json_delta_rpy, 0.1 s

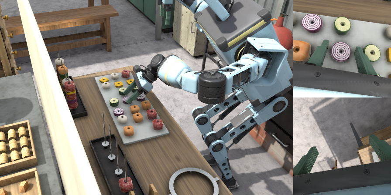R 363 -231 237, 0 0 -100, 0 100 0, 110. L 620 161 41, 71 3 -71, 4 -100 0, 56. Base. Camera 771 1260 848, -17 -79 -59, -98 20 2

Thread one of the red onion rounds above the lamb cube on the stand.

{"left": {"position": {"x": 0.0, "y": 0.1, "z": -2.5}, "grip": 0.50}}
